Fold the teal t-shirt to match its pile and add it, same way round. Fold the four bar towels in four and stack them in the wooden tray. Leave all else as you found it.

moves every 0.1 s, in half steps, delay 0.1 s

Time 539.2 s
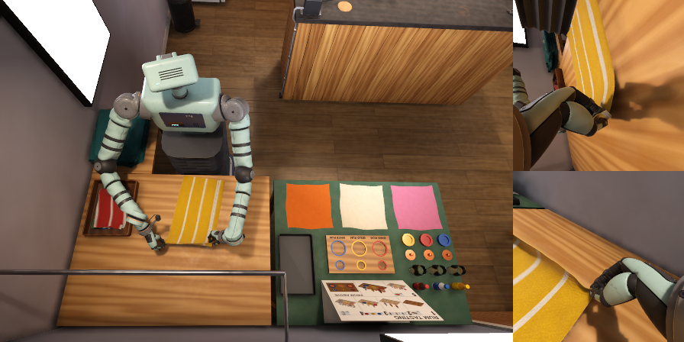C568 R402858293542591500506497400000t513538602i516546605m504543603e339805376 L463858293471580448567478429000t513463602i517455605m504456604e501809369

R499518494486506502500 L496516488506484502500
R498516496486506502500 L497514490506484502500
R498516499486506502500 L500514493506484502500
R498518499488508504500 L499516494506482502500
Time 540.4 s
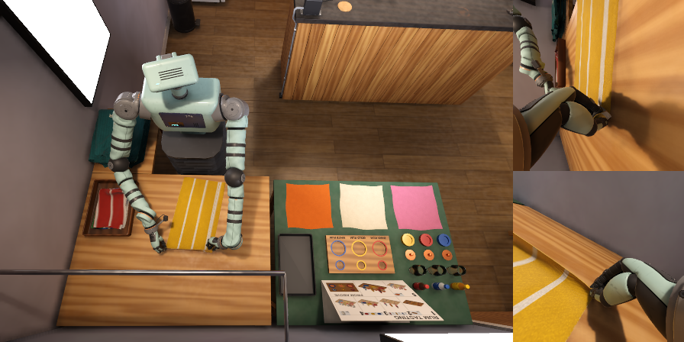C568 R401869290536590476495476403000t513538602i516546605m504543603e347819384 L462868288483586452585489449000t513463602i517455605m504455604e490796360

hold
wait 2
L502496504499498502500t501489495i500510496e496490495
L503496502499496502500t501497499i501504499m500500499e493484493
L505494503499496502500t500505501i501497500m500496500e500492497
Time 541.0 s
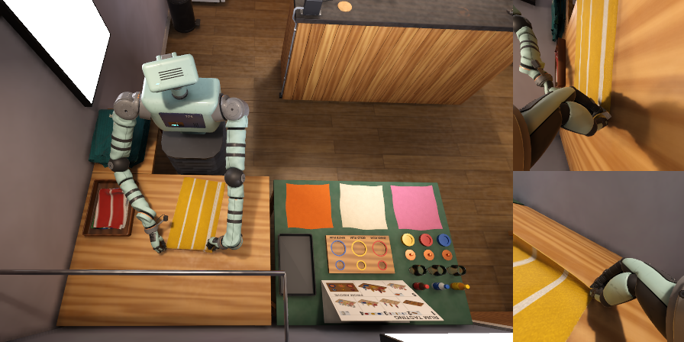C568 R401869290536590476495476403000t513538602i516546605m504543603e347819385 L462868287482586452586489449000t513463602i517455605m504455604e490795360

L506494502499494502500t499508502i500496501m500496501e506506502
L506496502500494503500t499512502i500492500m500493501e516526512
L505496503499494504500t500507501i500495500m500496501e523540519
L505496506498494503500t500507500i500493500m500494500
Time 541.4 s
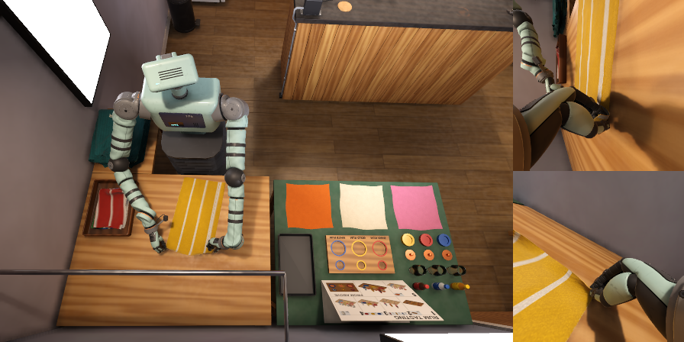C568 R401869290536590476495476403000t513538602i516546605m504543603e347819385 L463868287483586451588490453008t512471604i518450605m504450605e491796360

L507492505498494503500t500502500i500498500m500498500
L507494505499494502500t500506500i500494500m500494500
L505494503499494502500t500502500i500498500m500498500
L503496502499496502500t500505500i500495500m500495500
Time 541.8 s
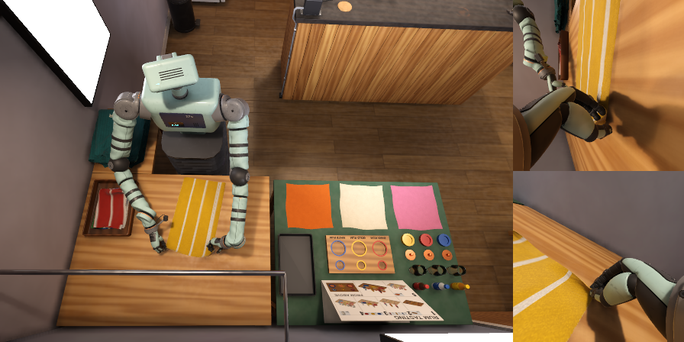C568 R401869290536590476495476403000t513538602i516546605m504543603e347819385 L465868286484585450590492457020t512477605i518444605m504444605e496803364

L503496502499496502500
hold
hold
hold
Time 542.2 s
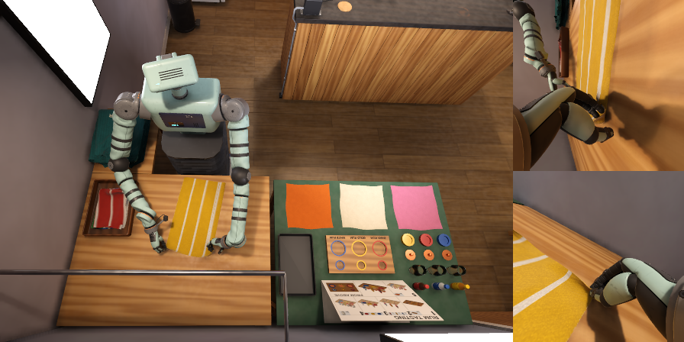C568 R401869290536590476495476403000t513538602i516546605m504543603e347819385 L465868286485585449591492460029t512481605i518440605m504440605e497805366

L499496504
hold
L503496502499498502500
L507496500499496502500
L513496499499492502500
L521494498499488502500
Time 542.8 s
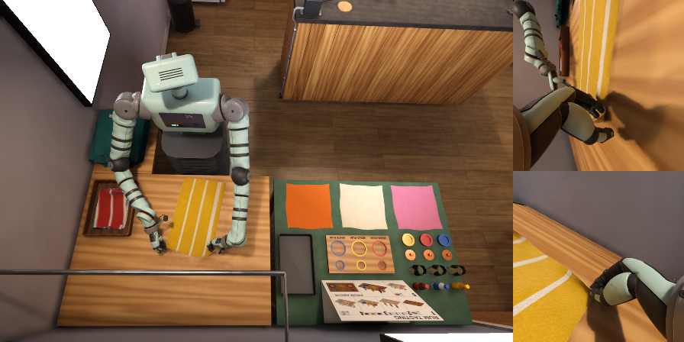C568 R401869290536590476495476403000t513538602i516546605m504543603e347819385 L466868285485584448592493462029t512481605i518439605m504440605e498805366

L524494497499486502500
L525494496498486503500
L525496496499486502500i500501500
L527496497500486500500
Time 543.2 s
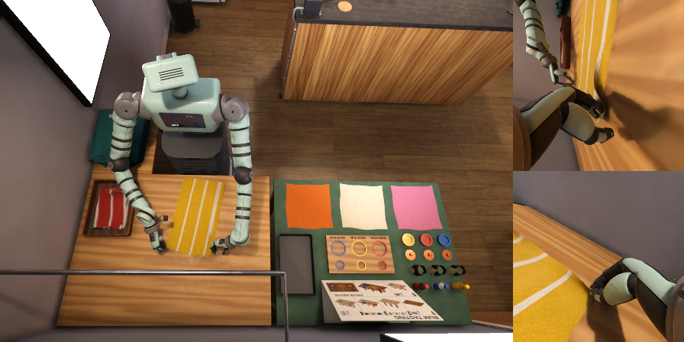C568 R401869290536590476495476403000t513538602i516546605m504543603e347819385 L471868284489584446595494471029t512481605i518439605m504440605e501807368

L525494496500488500500t500499500m500501500
L521492498500490500500
L515488503503490500500t501497500i500501500
L511484505506494499500t501492498i500505499m500502499
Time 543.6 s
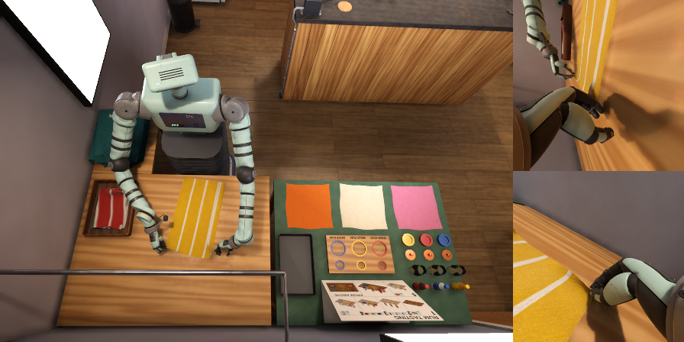C568 R401869290536590476495476403000t513538602i516546605m504543603e347819385 L477868283493584446598495480028t512481605i518440605m504440605e503808369

L509478509507496500500t500498500i500501500m500501500
L506472512509496501500t500493498i500504499m500503499
L504472515507496500500t500502501i500500501m500501501
L502474514504498501500t500498500i500502500m500501500
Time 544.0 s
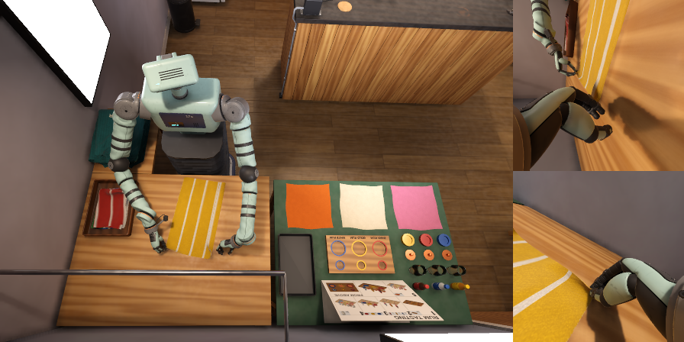C568 R401869290536590476495476403000t513538602i516546605m504543603e347819385 L479864284496587450599496484021t513476604i518443605m504442605e507809370

L500482510504500501500t501491498i500506499m500503499
Lt500502500i500499500m500501500
hold
hold
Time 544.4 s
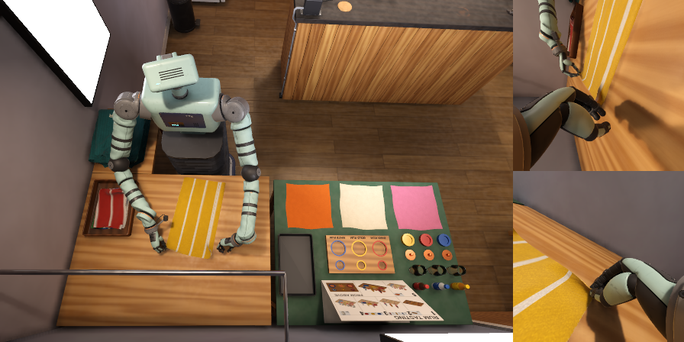C568 R401869290536590476495476403000t513538602i516546605m504543603e347819385 L479861286496588453599496484013t513471603i518447605m504444605e509810372

hold
L497492505500492500500t500503501i500499500m500499500
L493486507500484497500t500504501i500497500m500497500
L489480509501478496500
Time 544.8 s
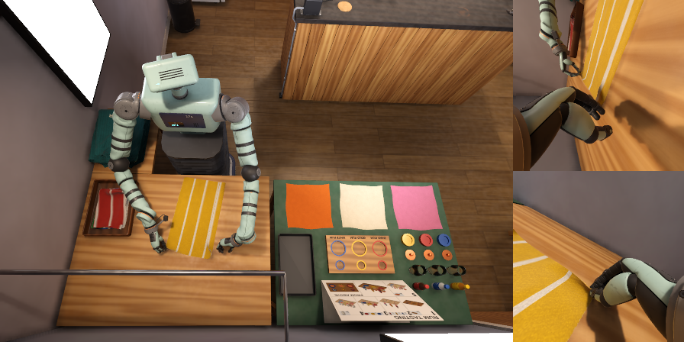C568 R401869290536590476495476403000t513538602i516546605m504543603e347819385 L479860286497588453599496487022t513478604i518443605m504443605e509811372

L485480511502472494500
L480480511502468494500t500503500i500498500m500497500
L480478511501468496500t500502500m500498500e492516514
L481480509501468496500t500504500i500497500m500497500e487514511
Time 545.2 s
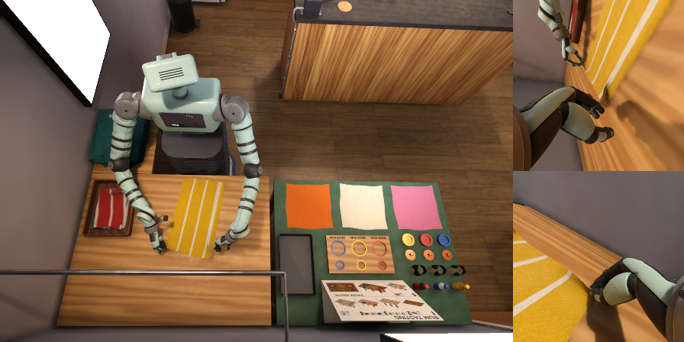C568 R401869290536590476495476403000t513538602i516546605m504543603e347819385 L476857287511589455599492507029t513481605i518440605m504440605e511815377

L483482507502468494500t500502500i500498500e487510505
L480486508502468494500t500504500i500496500m500496500
L481486506501468496500t500502500i500498500m500498500
L482486504501468496500t500504500i500496500m500496500
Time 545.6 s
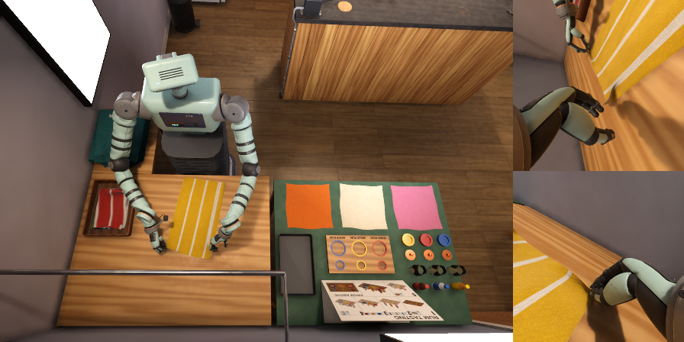C568 R401869290536590476495476403000t513538602i516546605m504543603e347819385 L473853289525588461594488531035t512484605i518437605m503437605e508818379

L480490503502468494500t500502500i500498500m500498500
L480492503503468495500t500504500i500496500m500496500
L479494502503468495500t500502500i500498500m500499500
L479496502505468496500t500505500i500496500m500496500
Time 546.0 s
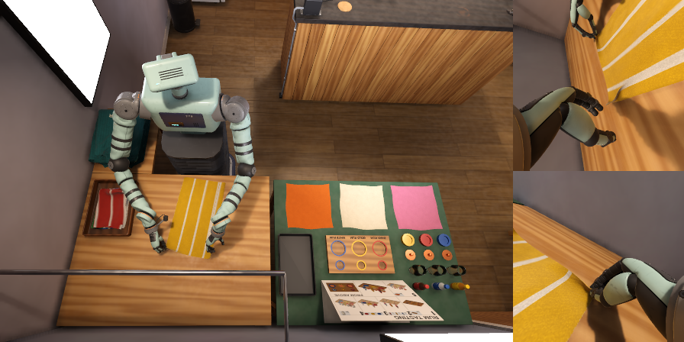C568 R401869290536590476495476403000t513538602i516546605m504543603e347819385 L469852290537588470583484553042t512488605i518433605m503433605e503819379

L480498501507470497500t501502500i500498500m500498500e468488482
L478498499507470497500t501505500i500495500m500495500e476480475
L477498501505468496500t500502500i500498500m500498500e477476474
L478498499505468496500t500505500i500495500m500495500e475472473
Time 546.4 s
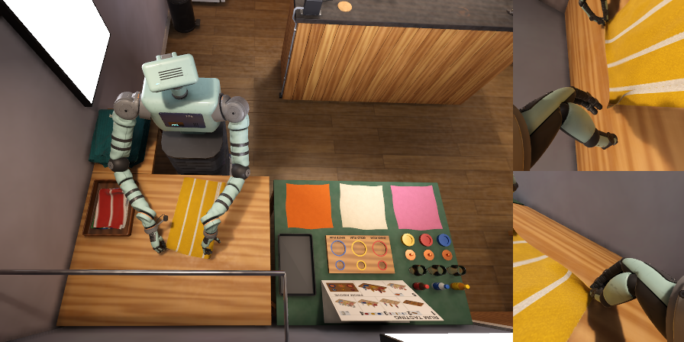C568 R401869290536590476495476403000t513538602i516546605m504543603e347819385 L464852290544588484568479570050t513492605i518430605m503429605e496817375

L478498499507468497500t500503500i500497500m500497500e471470472
L480498501507468497500t500505500i500495500m500495500
L483498500507468497500i500497500m500497500
L483498500507468497500t500505500i500496500m500495500
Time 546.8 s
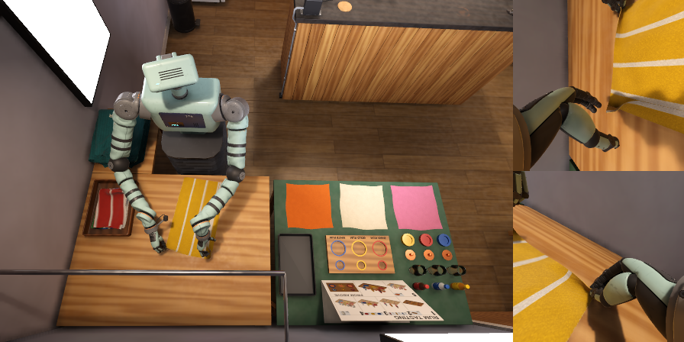C568 R401869290536590476495476403000t513538602i516546605m504543603e347819385 L460852290549587500548473584059t513496605i518425605m503425605e489812370

L486502500507468497500i500497500
L490512500504470498500t500503500i500497500m500497500
L493524503504470498500
L497530505503476500500
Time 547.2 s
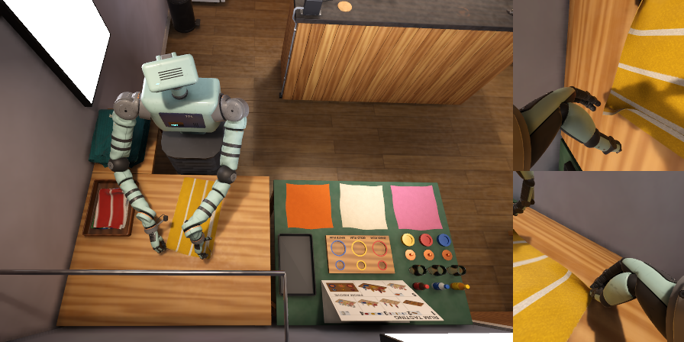C568 R401869290536590476495476403000t513538602i516546605m504543603e347819385 L456854290548586516526468591068t513501605i518420605m503420605e479805367

L499532504502482501500
L502518504500490500500
L501502506
hold
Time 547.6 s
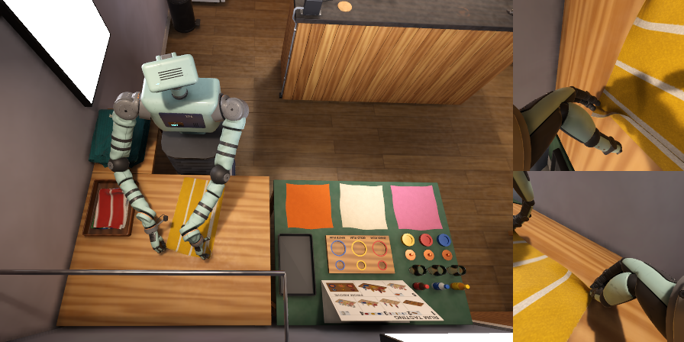C568 R401869290536590476495476403000t513538602i516546605m504543603e347819385 L455861290546585525512466593070t513502605i518420605m503420605e473800365

L502496504
L503498502
L505502503
L507508507
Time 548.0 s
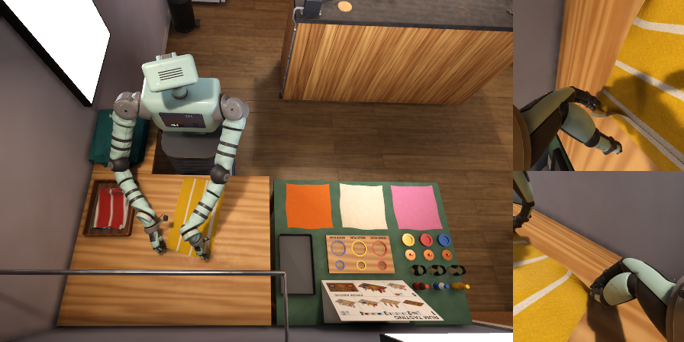C568 R401869290536590476495476403000t513538602i516546605m504543603e347819385 L455861290546585525512466593070t513502605i518420605m503420605e473800365

L510512510
L512514514
L512508518
L509502521
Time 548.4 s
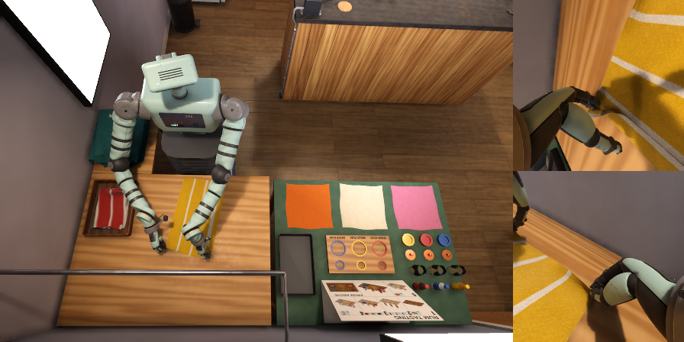C568 R401869290536590476495476403000t513538602i516546605m504543603e347819385 L457864291546585525512466593070t513502605i518420605m503420605e475803366

L506498526
L506496529
L506496529
L508498527
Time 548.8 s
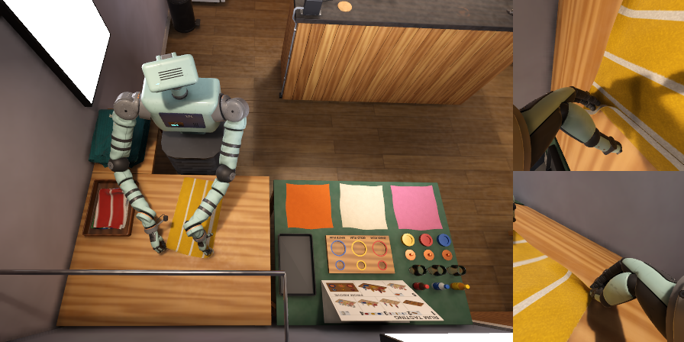C568 R401869290536590476495476403000t513538602i516546605m504543603e347819385 L458865296546585525512466593070t513502605i518420605m503420605e479811371

L506498526
L505498528
L505498528
L504496525
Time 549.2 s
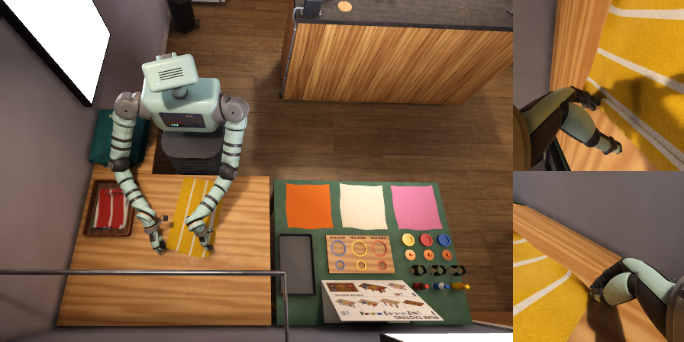C568 R401869290536590476495476403000t513538602i516546605m504543603e347819385 L460865302546585525512467593070t513502605i518420605m503420605e482817376

L504496525e512514514
L505498528
L506498526
L506498526
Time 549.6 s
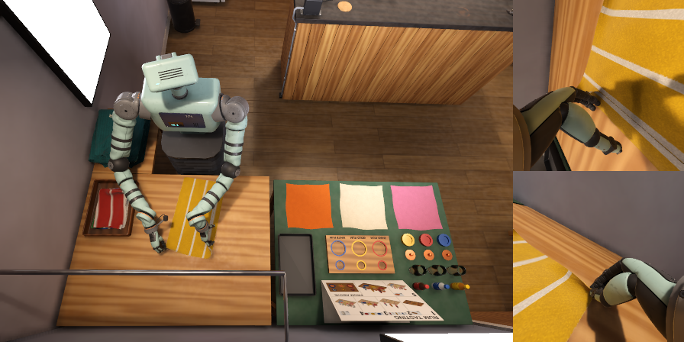C568 R401869290536590476495476403000t513538602i516546605m504543603e347819385 L461865308546585525512467593070t513502605i518420605m503420605e485822381

L506496526
L503496527e512510514
L503498527e516508509
L504498525e515508510
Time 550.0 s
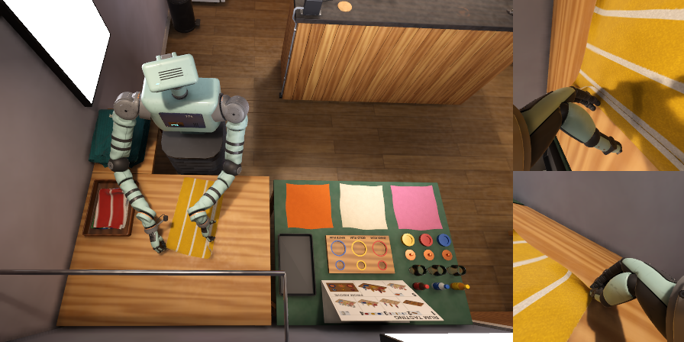C568 R401869290536590476495476403000t513538602i516546605m504543603e347819385 L461865313546585525512467593070t513502605i518420605m503420605e487825384

L502498521e513506506
L501498516e510502503
L501498508
L502498504
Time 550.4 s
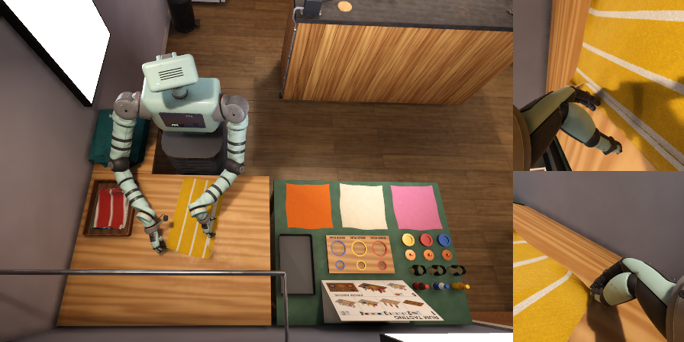C568 R401869290536590476495476403000t513538602i516546605m504543603e347819385 L462865317546585525512467593070t513502605i518420605m503420605e490826386

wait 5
L502498501
hold
hold
L500482497496500502500t500499500i500502500m500502500e510492490
L498468489492500504500t500497501i500503501m500501500e519486479
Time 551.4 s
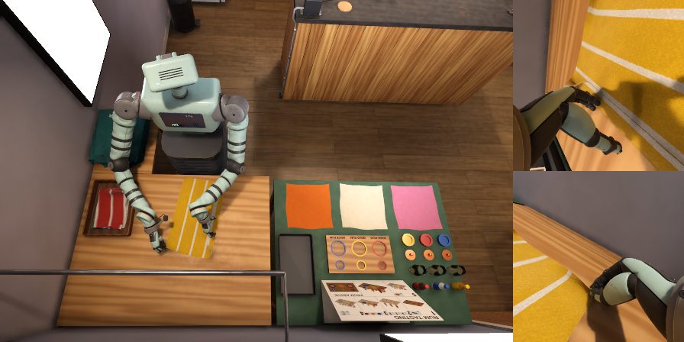C568 R401869290536590476495476403000t513538602i516546605m504543603e347819385 L462864317545586524512467594069t513502605i518420605m503420605e491826386

L495458479488500506500t500486501i499509501m500505500e526478470
L491456471487500508500t500498500i500504500e527470462
L489462460485500507500t500502499i500501499m500505500e514468463
L486470454485500507500t500503499i500500499m500505500e499470467
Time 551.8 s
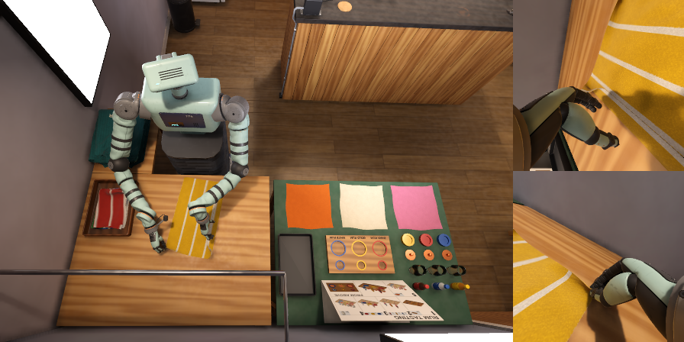C568 R401869290536590476495476403000t513538602i516546605m504543603e347819385 L460856310541590515514477596059t513496605i518426606m503425605e495820379

L484476447487500508500t500500499i500502500e490468466
L484480442488498506500t500498500i500504500m500504500e485464465
L484484440488498506500t500497500i500504500
L485488438487500508500t500496500i500504500m500503500
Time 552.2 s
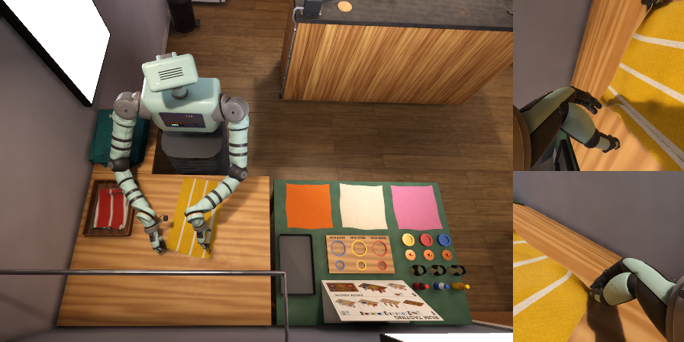C568 R401869290536590476495476403000t513538602i516546605m504543603e347819385 L456853298537592509513485598055t513496605i518429605m503429605e494815374

L488494437488500506500i500503500
L489502436488500506500t500497500i500504500m500503500
L491508437488500506500t500496500
L493512444488500506500m500503500
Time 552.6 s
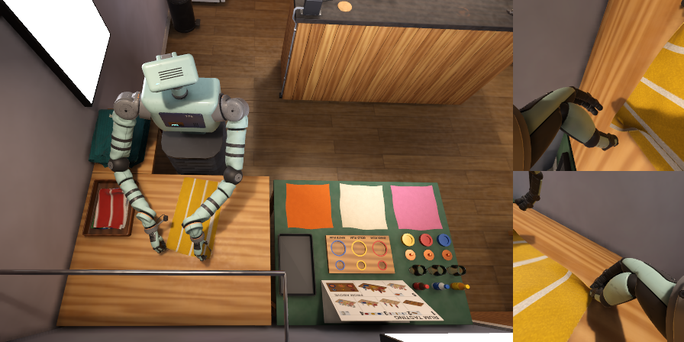C568 R401869290536590476495476403000t513538602i516546605m504543603e347819385 L453853283533594501513494599047t513492605i518433605m503432606e488806366

L497524463489502505500t500496500
L502536484i500503500
L502538497t501489499i500508499m500504499
L502532501499500502500t500498500i500501500m500501500
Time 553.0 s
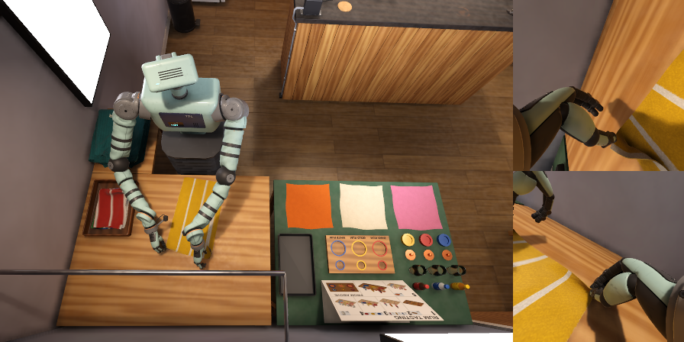C568 R401869290536590476495476403000t513538602i516546605m504543603e347819385 L453860276531595496514499599040t513488605i518436605m503435605e480800363

L500518503t500501500i500497500m500499500
hold
hold
L503498507
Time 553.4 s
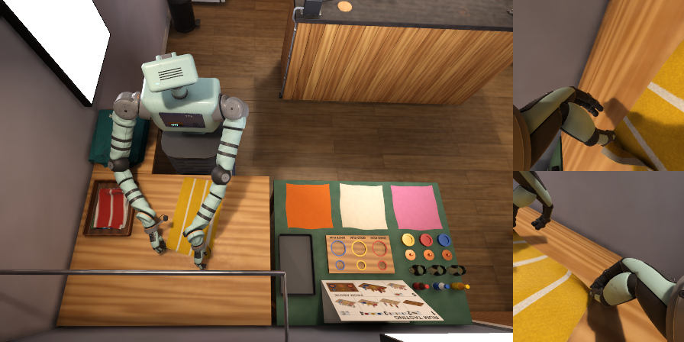C568 R401869290536590476495476403000t513538602i516546605m504543603e347819385 L452863275530595496514500599039t513486605i518435605m503435605e475798363

hold
L504500505
L507504505
L508510506
